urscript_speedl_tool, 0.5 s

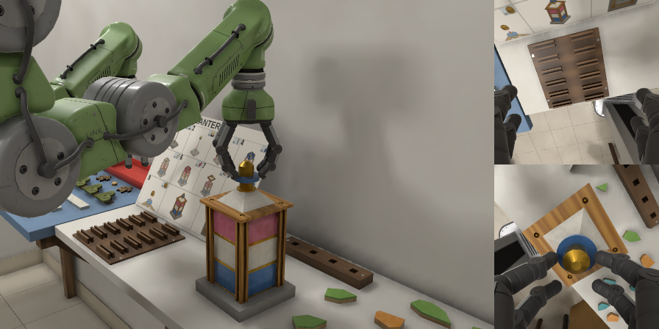R 3 289 882, 0 100 -1, 99 0 12, 39, tips 19 -27 146, 18 27 146, -18 25 146, -18 -26 146. L -276 338 1139, 0 100 0, 46 0 -89, 126, tips 18 74 147, 18 -74 147, -18 -74 147, -18 74 147. Base. Camera 561, 0 30 95, 100 -1 0

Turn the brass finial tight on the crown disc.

speedl(in_tool([0.011, 0.025, -0.001, -0.01, 0.00, -1.63]), a=5) # right
rq_move(176) # right
set_thumb([0.000, 0.000, 0.000]) # right
set_index([0.000, 0.000, 0.000]) # right
set_middle([0.000, 0.000, 0.000]) # right
set_ring([0.000, 0.000, 0.000]) # right
speedl(in_tool([0.000, 0.000, 0.000, 0.00, 0.00, 0.00]), a=5) # left
rq_move(0) # left
set_thumb([0.000, 0.000, 0.000]) # left
set_index([0.000, 0.000, 0.000]) # left
set_middle([0.000, 0.000, 0.000]) # left
set_ring([0.000, 0.000, 0.000]) # left
set_base([0.000, 0.000, 0.000])
